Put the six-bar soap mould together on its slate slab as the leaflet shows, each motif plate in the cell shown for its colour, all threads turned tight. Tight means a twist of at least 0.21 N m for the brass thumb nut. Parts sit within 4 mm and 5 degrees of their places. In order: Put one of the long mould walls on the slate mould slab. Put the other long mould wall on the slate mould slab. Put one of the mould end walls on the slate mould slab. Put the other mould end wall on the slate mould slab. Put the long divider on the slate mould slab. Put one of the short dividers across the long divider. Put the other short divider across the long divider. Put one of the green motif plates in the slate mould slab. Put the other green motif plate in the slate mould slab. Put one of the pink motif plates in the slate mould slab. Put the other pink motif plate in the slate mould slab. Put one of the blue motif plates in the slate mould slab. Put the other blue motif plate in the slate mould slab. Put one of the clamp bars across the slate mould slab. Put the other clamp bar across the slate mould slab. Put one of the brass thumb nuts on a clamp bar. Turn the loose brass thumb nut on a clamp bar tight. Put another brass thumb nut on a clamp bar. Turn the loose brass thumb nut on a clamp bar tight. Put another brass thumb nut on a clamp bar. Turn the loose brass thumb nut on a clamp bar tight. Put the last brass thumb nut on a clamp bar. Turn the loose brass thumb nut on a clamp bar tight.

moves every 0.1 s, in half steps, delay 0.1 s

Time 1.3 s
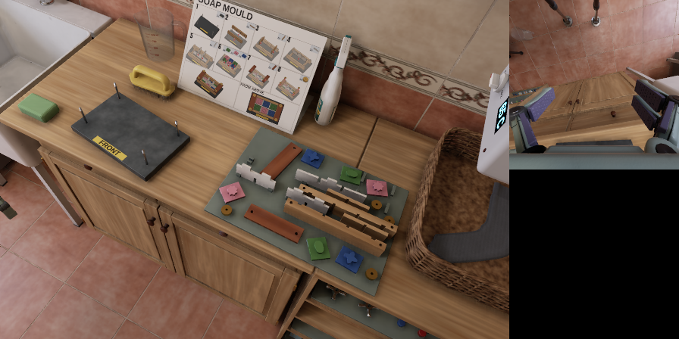C555 R365701359500600500423500563120e283671334

hold
R500494500
R500480500e500482500
R500464500e500464500
R500452500e500454500
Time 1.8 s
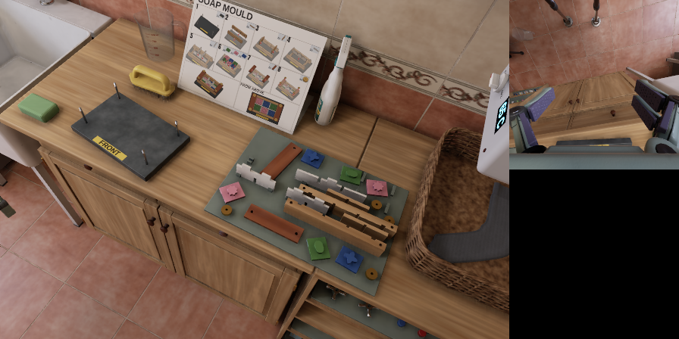C555 R365698359500600500423500563120e284669335

R500452500e502456500
R500458500e500460500
R500466500e498462500
R500480500e496472500
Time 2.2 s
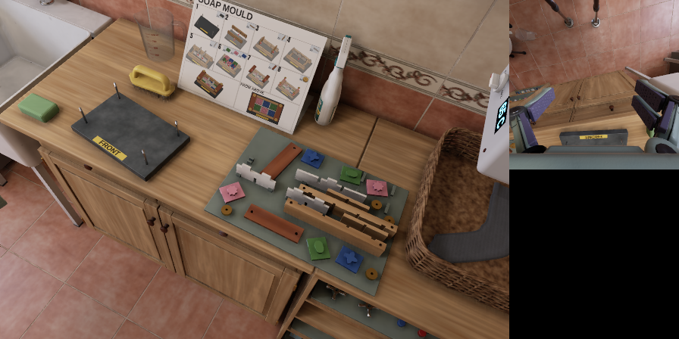C555 R365688359500600500423500564120e284659334

R500494500
hold
hold
hold
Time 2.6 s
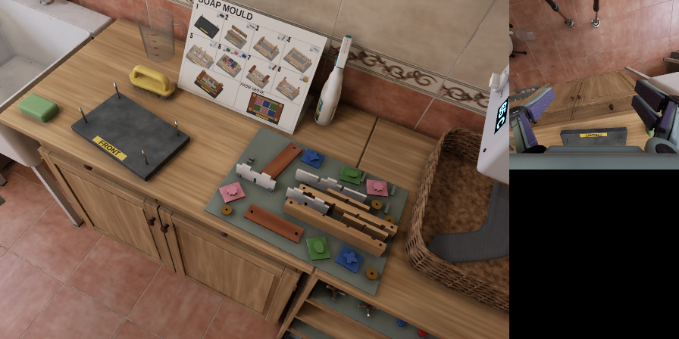C555 R365687359500600500423500563120e283656335

R502498500
R518492499e513500526
R536486501e528498549
R562482500e550490570
R586480501e575492598
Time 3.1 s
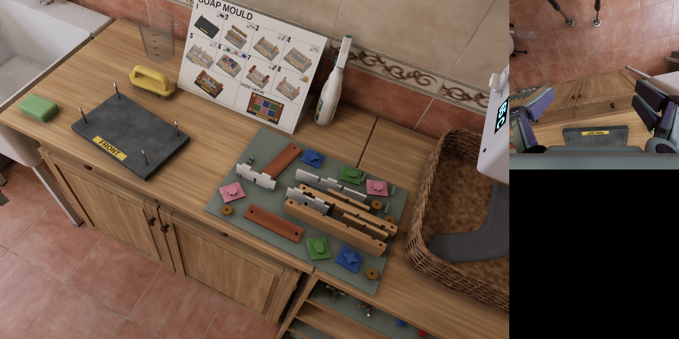C555 R368685359500600500423500564120e286656340

R600482501e596494607
R612484500e609488599
R614486498e606470567
R612486498e599456539
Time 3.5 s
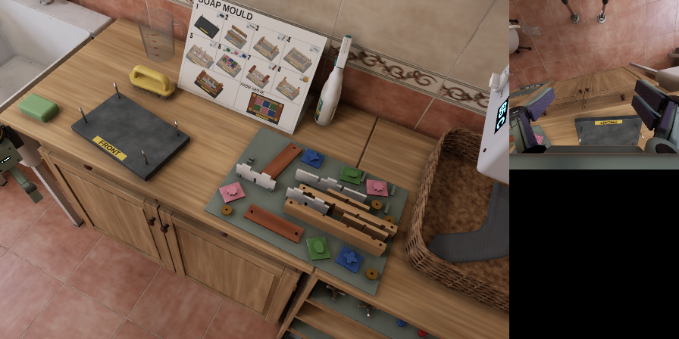C555 R389681359499600500423500564120e306653361

R594490499e581460521
R578494501e571482526
R552496502e553504528
R532498501e535512523
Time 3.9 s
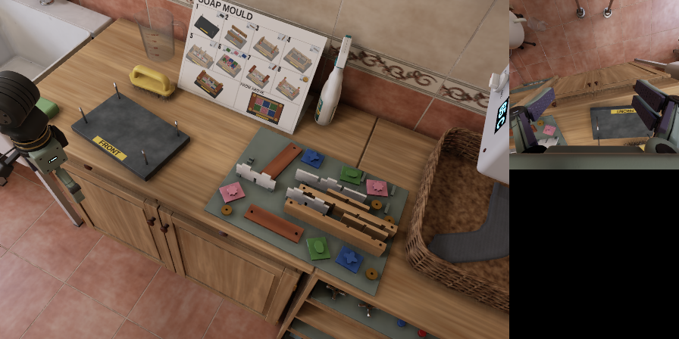C555 R410678358499600500423499564120e326646368

R514498500
hold
hold
hold
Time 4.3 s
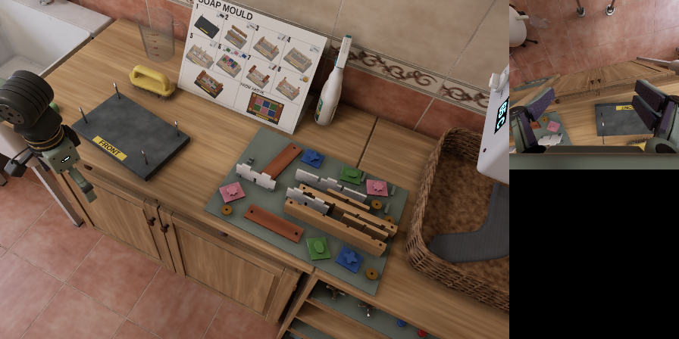C555 R415678358500600500423500563120e331647371

B502498500
B509493502
B518485504
B527477506
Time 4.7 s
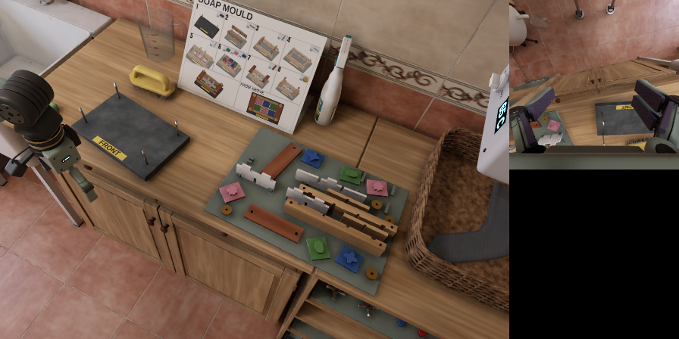C555 R416678359500600500423500563120e332647371

B534471507
B540467508
B544463509
B545462509
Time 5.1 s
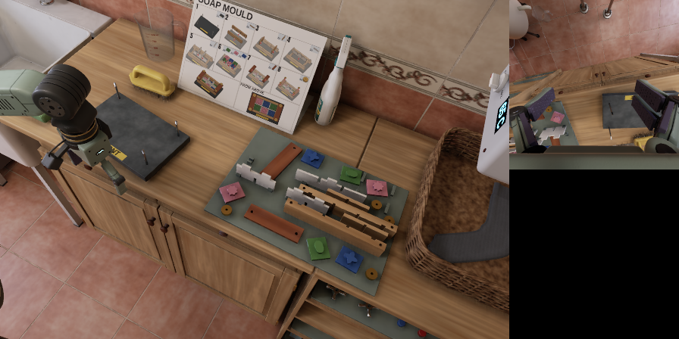C555 R432678364500600500421500562120e348647375

B544463509
B542465508
B537469507
B530475506
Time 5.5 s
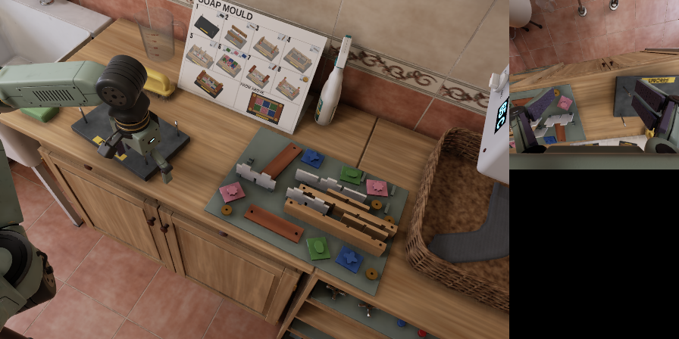C555 R454678372500600500420500560120e369647380

B522481505
B512489503
hold
B501500500
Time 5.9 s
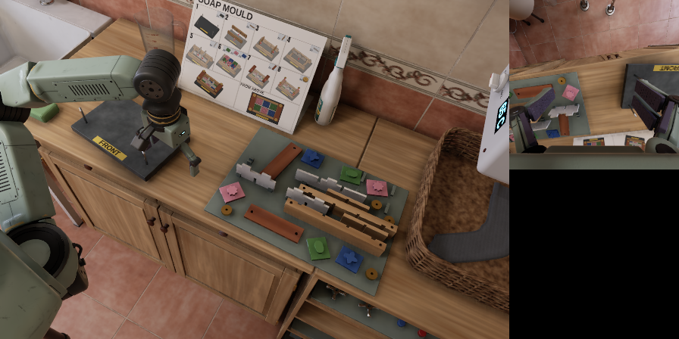C555 R466678376500600500419500558120e381647383

hold
B502499500
B503497500
R500500500 B504496501
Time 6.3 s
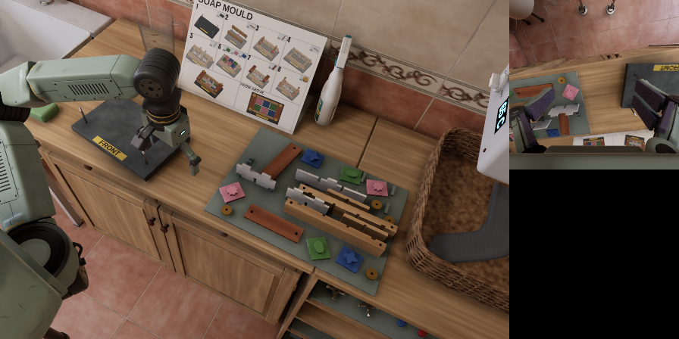C555 R466678377500600500419500558120e381647383

B504496501
B505496501
B505496501
B506495501
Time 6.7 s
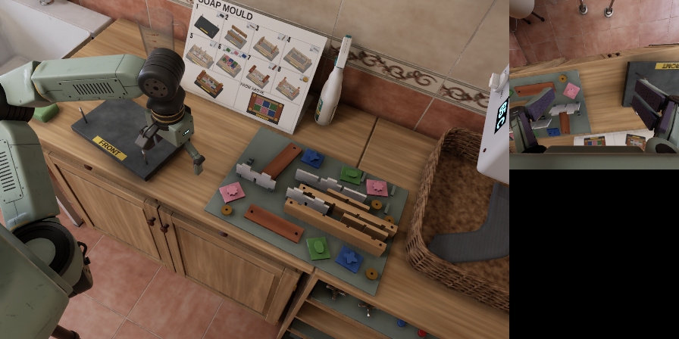C555 R468678377500600500419500558120e383647384

B506495501
B507494502
B507494502
B508494502
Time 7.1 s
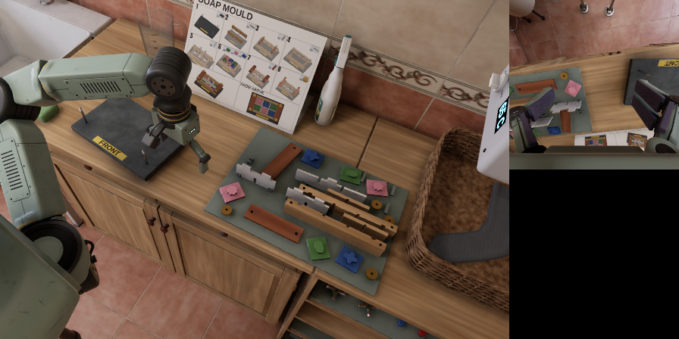C555 R471678379500600500418500558120e386647385

B508493501
B508493501
B508493502
B508493502
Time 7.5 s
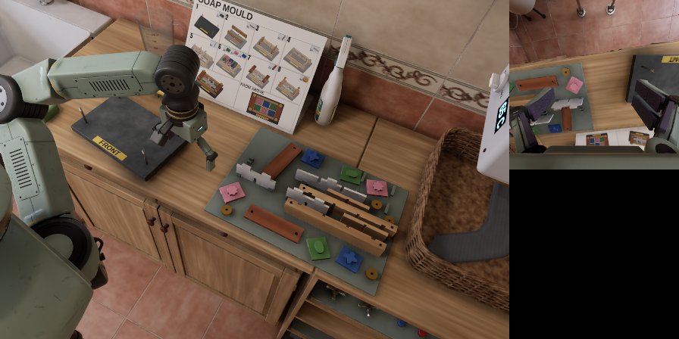C555 R475678380500600500418500558120e390647386

B508493502
B508493501
B508493501
B508493502
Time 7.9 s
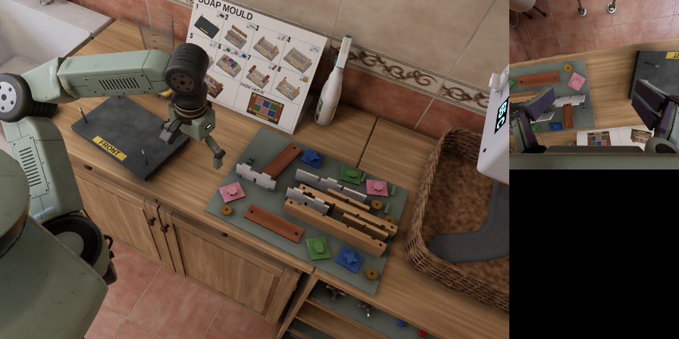C555 R479678382500600500418500557120e393647387

B508494502
B507494501
B507494501
B507494502
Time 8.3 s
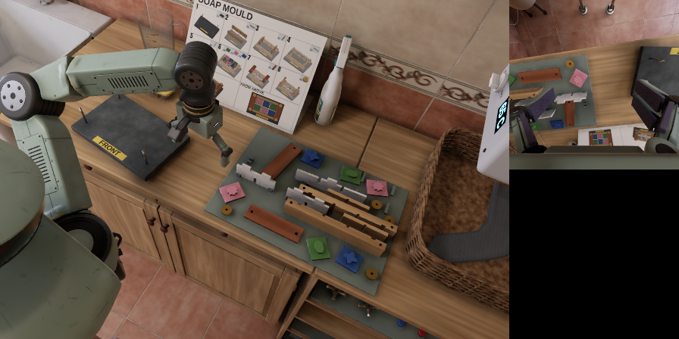C555 R482678383500600500418500557120e397647388

B507495502
B506495501
B505495501
B504496501
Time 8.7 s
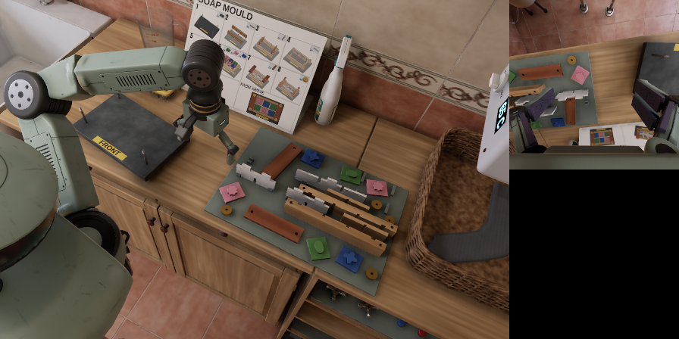C555 R485678385500600500417500556120e400647389

B504497501
B504497500
B503497500
hold
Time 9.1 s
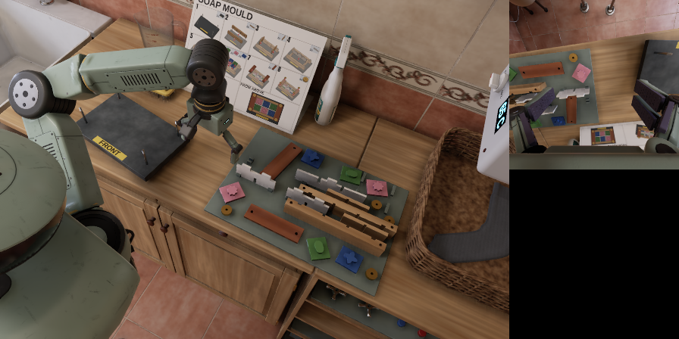C555 R487678385500600500417500556120e402647390

B501499501
hold
hold
hold
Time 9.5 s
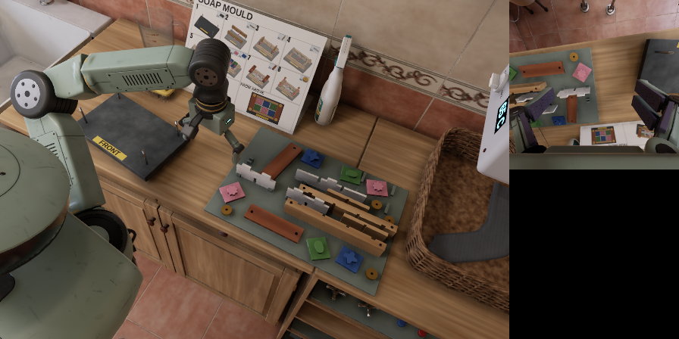C555 R488678386500600500417500556120e403647390

hold
hold
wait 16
B505500500
B518500500
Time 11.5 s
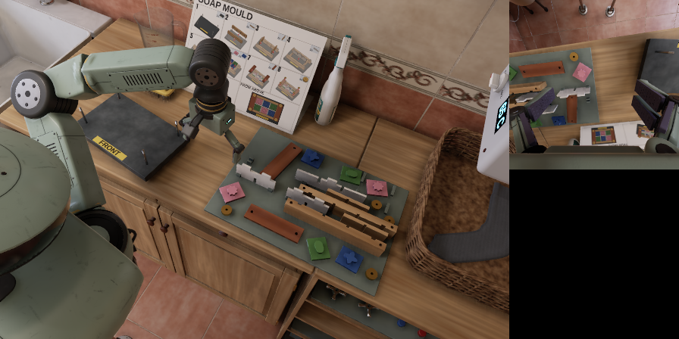C555 R488678386500600500417500556120e403647390

B532500500
B538500500
B531500500
B517500500
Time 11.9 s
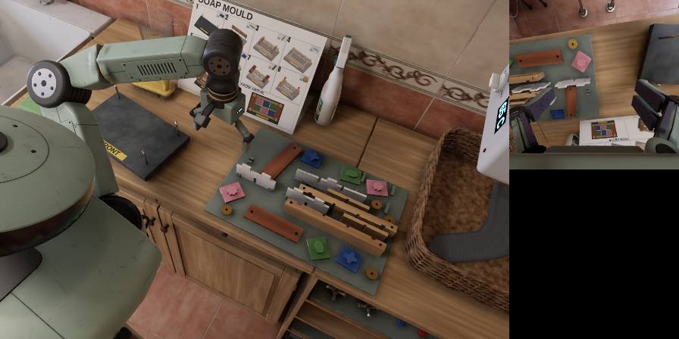C555 R495678395500600500417500556120e409647399

hold
hold
hold
hold
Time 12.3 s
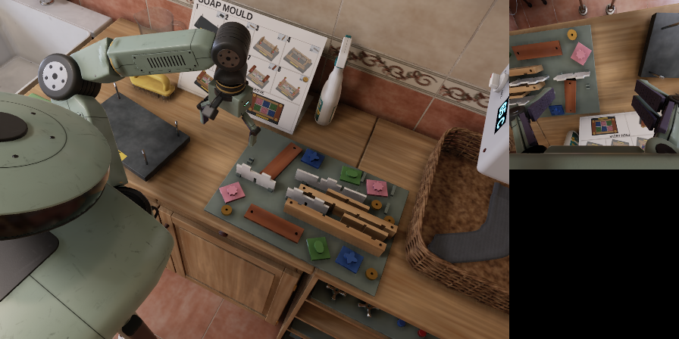C555 R497678398500600500417500556120e412647403

hold
hold
R518506489500488500460
R537514479500474500460e532490507
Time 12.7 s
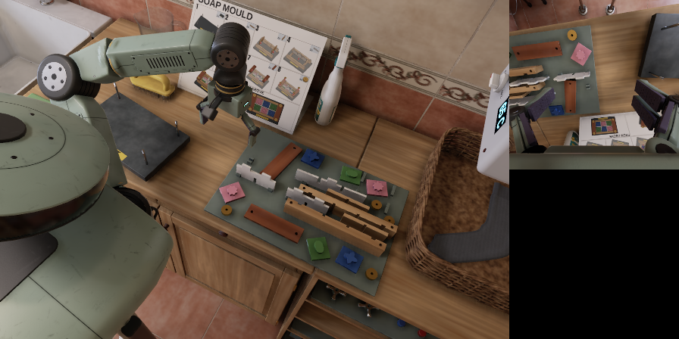C555 R497678398500600500417500556120e412647403

R563522464500456500460e561500526
R581528453500442500460e587510537
R594532445500434500460e607518541
R602534441500430498460e619522534
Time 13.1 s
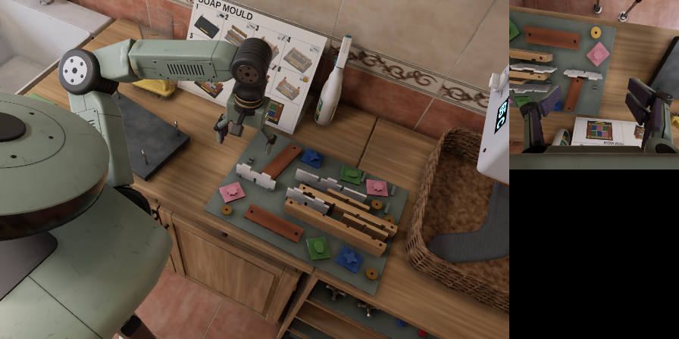C555 R507681393500600500406500534104e424646407

R606536439500426498460e625522524
R604536439500426498460e627526514
R602536439500426498468e620518500
R606536439500424498500e622518488
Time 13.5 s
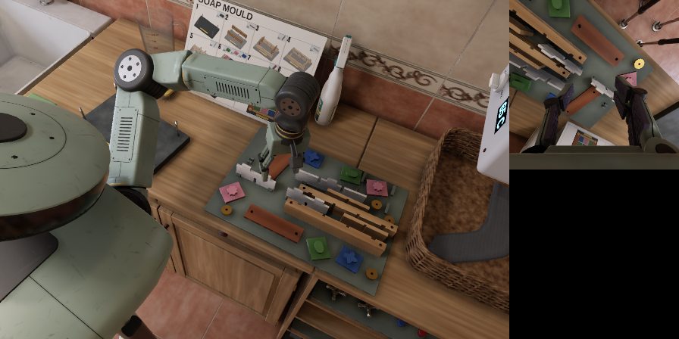C555 R531690378499600500403499475063e451651412

R606536439500426498500e619524482
R602536441500428498500e607512471
R594536445500432498500e597514467
R581534453502442496500e583524471
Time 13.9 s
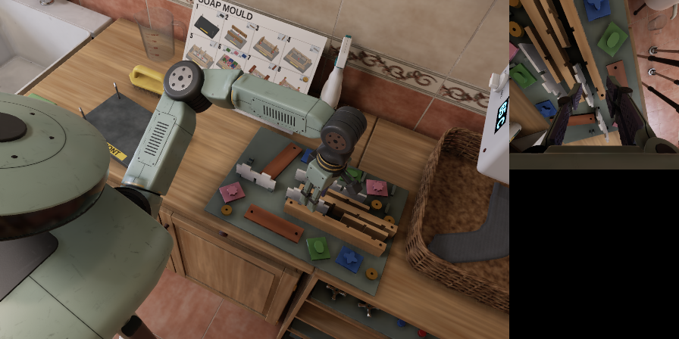C555 R554698365499600500431499428041e477654408

R553534472502464496500
R526532487500486498500
R510522498
R504514500
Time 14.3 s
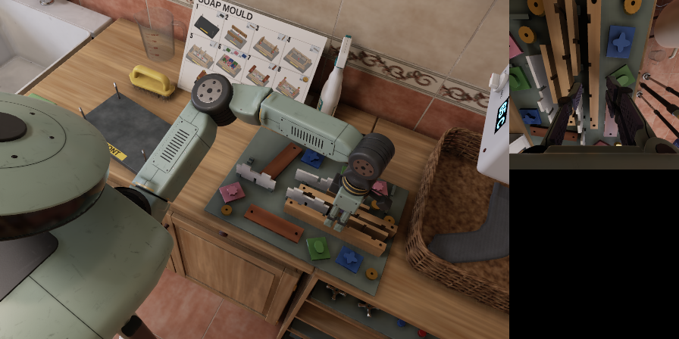C555 R566705358499600500454500411041e490658403

R500508500
hold
hold
R500500500
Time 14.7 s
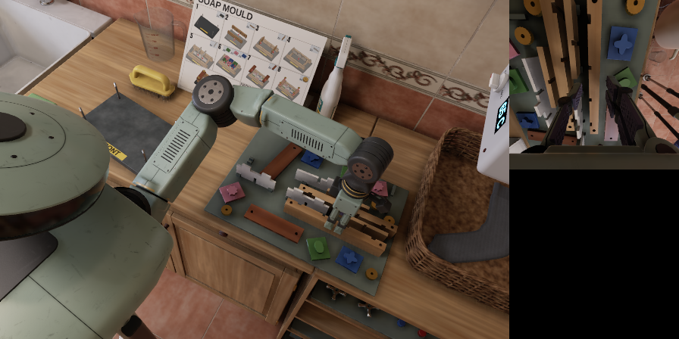C555 R566707358500600500454500411041e490659404

hold
hold
R500516500
R498532498
R498538498
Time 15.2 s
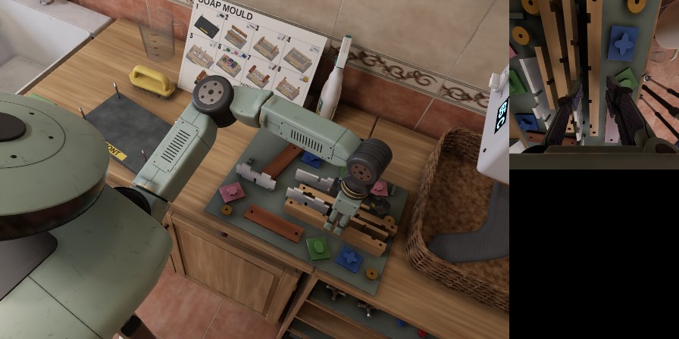C555 R566710357500600500454500411041e490659404

R500536500
R500526502
R500516500
R500506500
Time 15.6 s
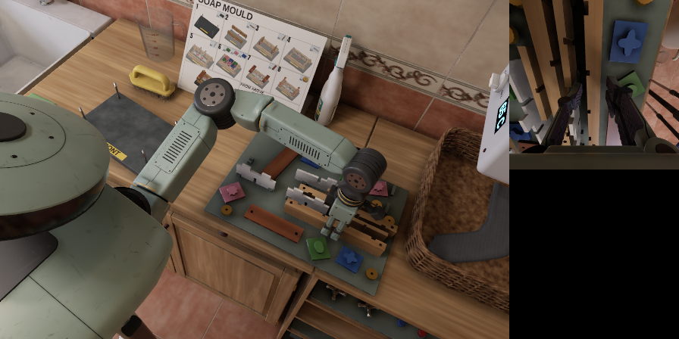C555 R566716357500600500454500411041e490663405

hold
R500500500500500500460
hold
hold
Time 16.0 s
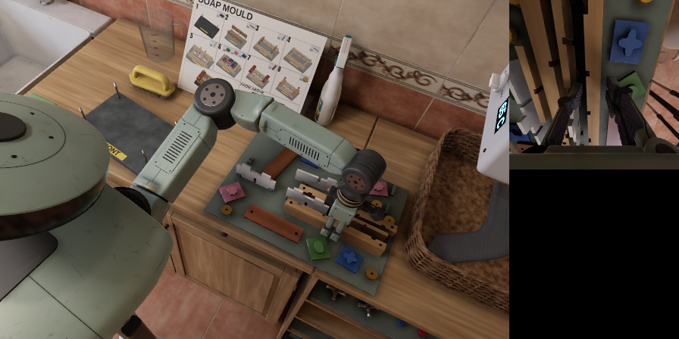C555 R566717357500600500454500411040e490663405

hold
hold
hold
hold
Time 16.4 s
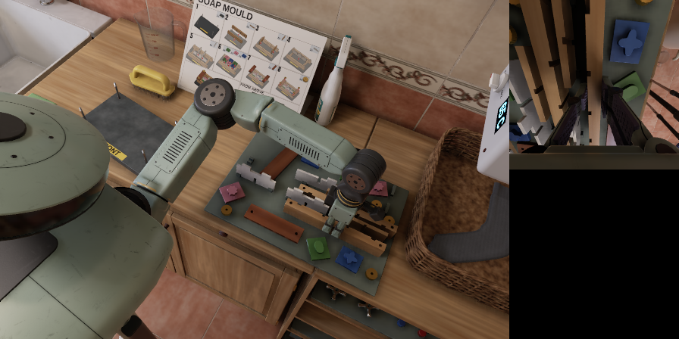C555 R566717357500600500454500411020e490663405

hold
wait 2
R500482500
R500460500
R498430500
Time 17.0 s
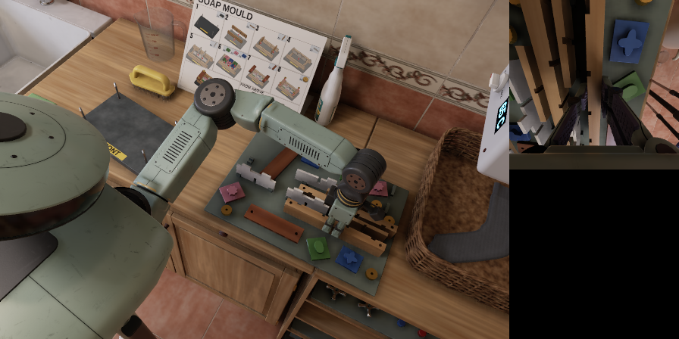C555 R566716357500600500454500411020e490662405

R490416502
R457424517
R421446535500502500500
R397468545
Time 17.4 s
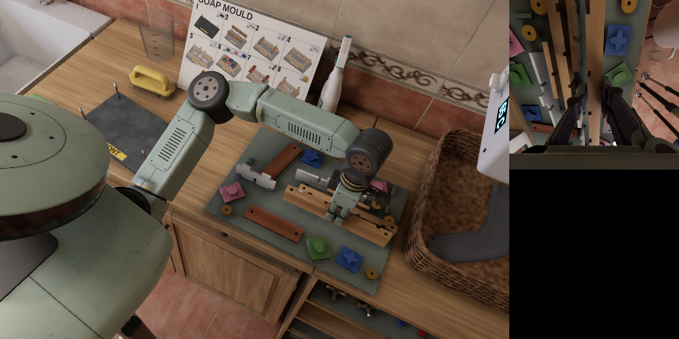C555 R562700359500600500454500411020e486655404

R387484548500502502500
R383492548500504502500
R383494548e387524532
R380494550498502502500
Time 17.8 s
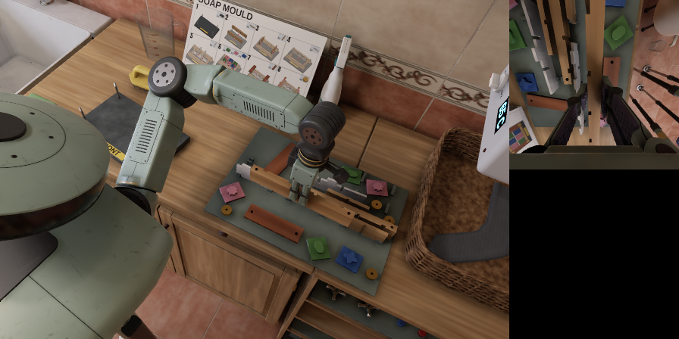C555 R539695369501600500452501412020e462655413

R380494550498504504500
R383492548500504504500e372510498
R381494548e363506484
R383494548500502502500e359502469
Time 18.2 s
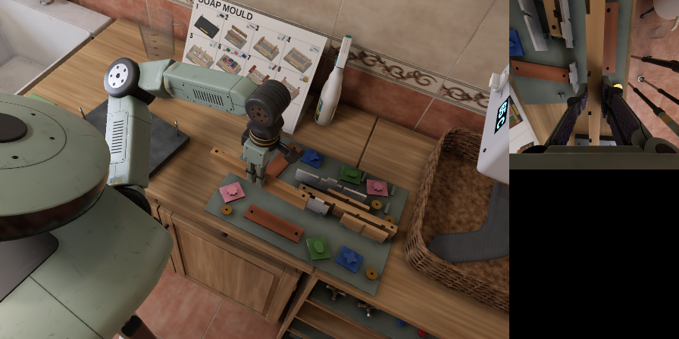C555 R513693380501600500450500413020e435660416

R380494550e350496447
R381494548500504502500e354494431
R383494548e367498420
R383494548500502502500e377500410
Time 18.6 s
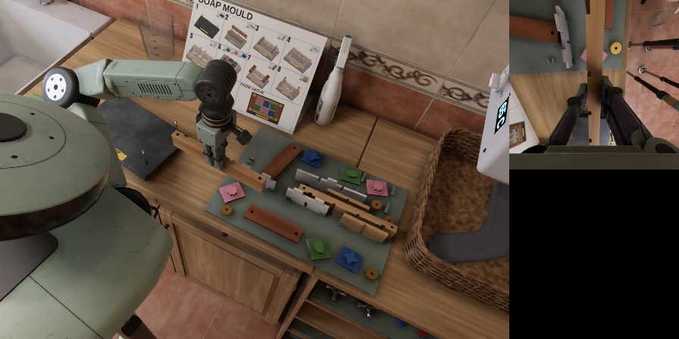C555 R487692390501600500448501415020e403661406

R381496548500502502500e386494394
R383496548500504502500e402488385
R383498548e420490387
R382498550500502502500e434490388
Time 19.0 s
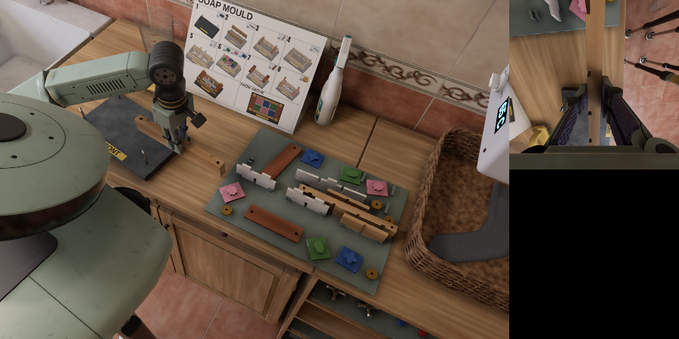C555 R462691400500600500446500416020e379660384

R382498550500504500500e449502404
R383498548e463502415
R384500550500502502500e473494423
R391500546502502502500e482492437
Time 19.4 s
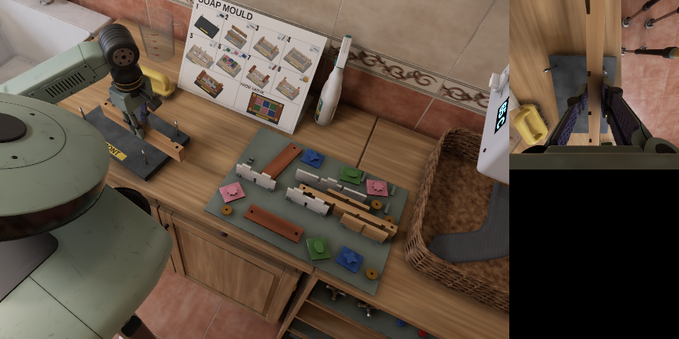C555 R437691411501600499444500417020e367661363

R405500539502502502500e487504460
R437508526e489512480
R465518517e495500484
R484516509e501486482
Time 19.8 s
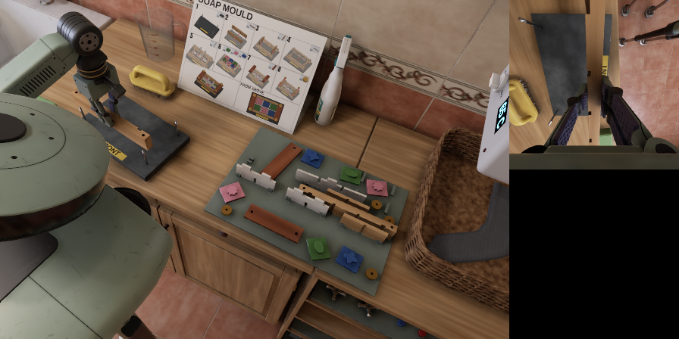C555 R417691419501600500443500418020e363661354

R494512502e503484484
Re502492492
R500502500
hold
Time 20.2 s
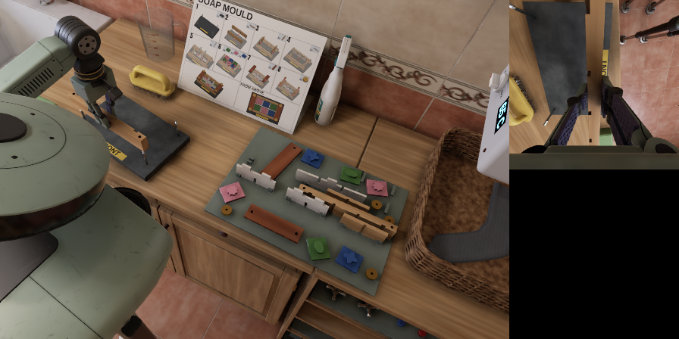C555 R415694420500600500443500418020e364659351

R500500500
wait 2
R500502500
R500506500500502500500
R500510498
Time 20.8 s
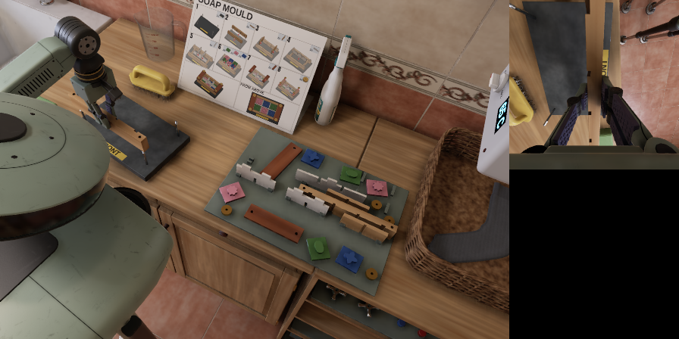C555 R415695420500600500443500418020e363659351

R500510498
R500510498
R500510500
R500510500
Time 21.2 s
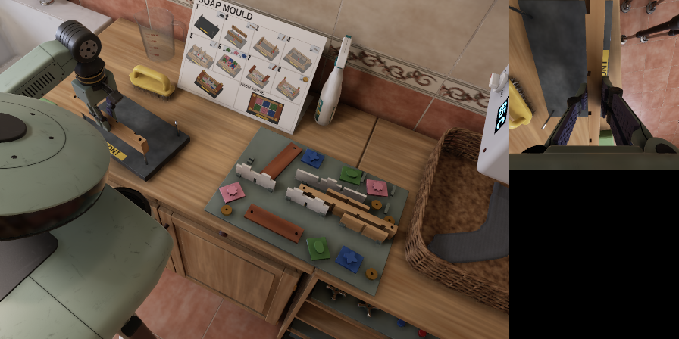C555 R415697420500600500442500418020e363661351

R500510500
R500512500
R500512500
R500510500
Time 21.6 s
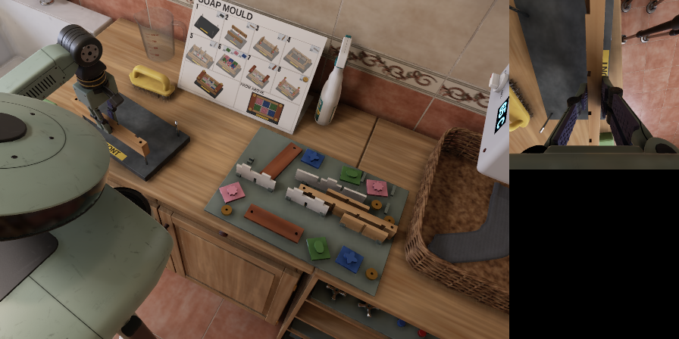C555 R415700420500600500442500418020e362662351

R500508500
R500510500
R500510500
R500510500
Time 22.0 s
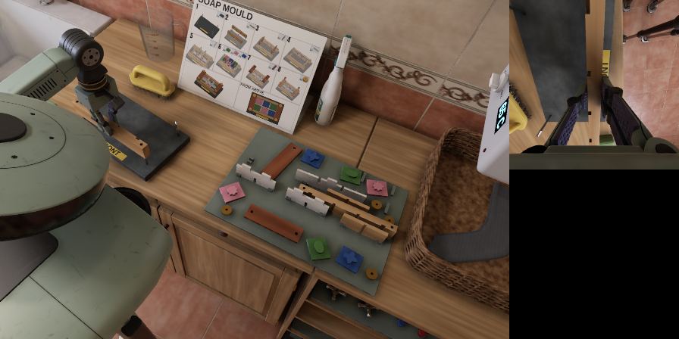C555 R415702420500600500442500418020e362663351

R500510500
R500510500
R500510500
R500510500
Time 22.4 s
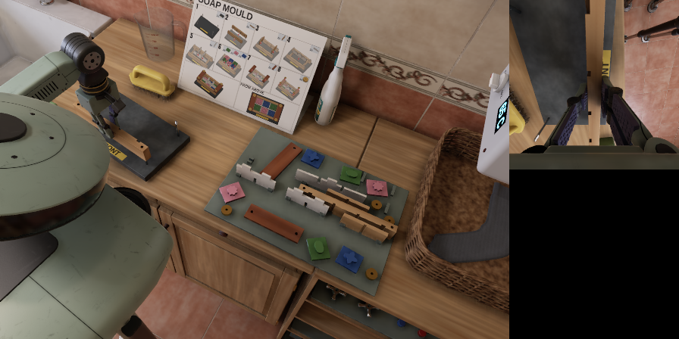C555 R415704420500600500442500418020e361664350

R500510500e500498496
R502510500
R502510500
R500512500
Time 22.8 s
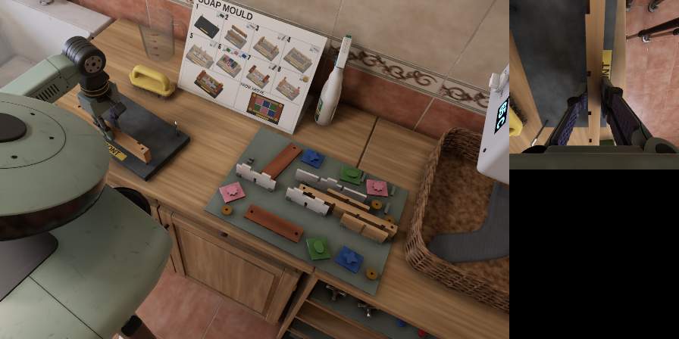C555 R415707420500600500442500418020e361665350

R500512500
R500510500
R500510500
R500510500
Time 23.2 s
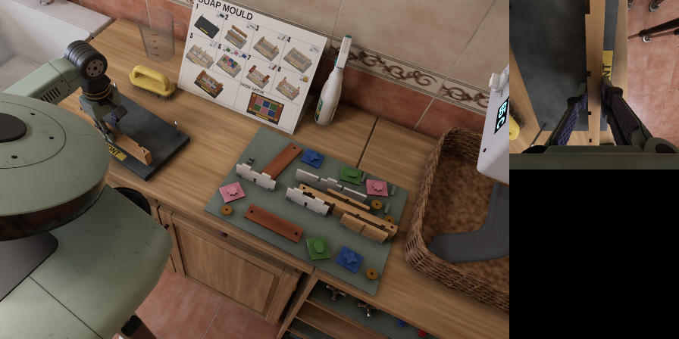C555 R415710420500600500442500418020e361666350

R500510500
R500510500
R500510500
R500510500
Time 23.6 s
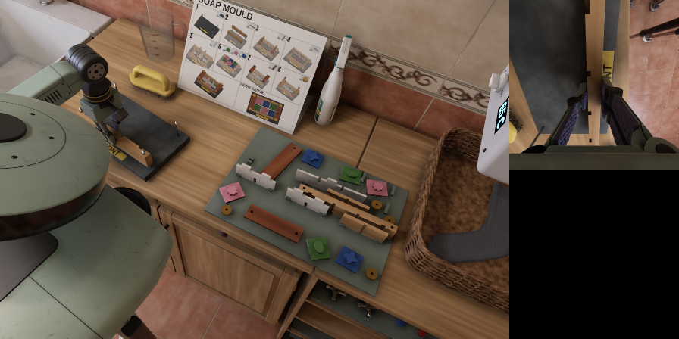C555 R415712420500600500442500418020e360667350

R500506500
R500500500
hold
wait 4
R500500500500500500514
